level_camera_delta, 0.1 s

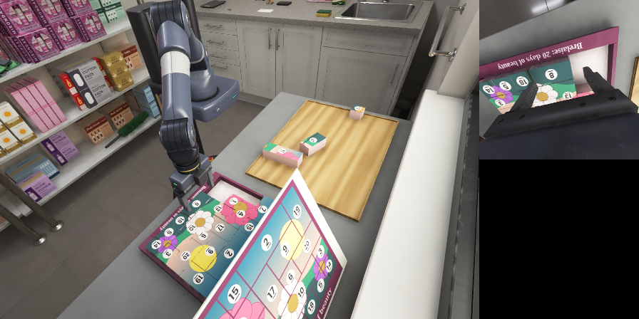R -179 577 462, 1 100 0, 57 0 82, 93. Base. Camera 653, -7 69 72, 99 10 0

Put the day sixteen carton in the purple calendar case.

R548491530500485500460 B500500500
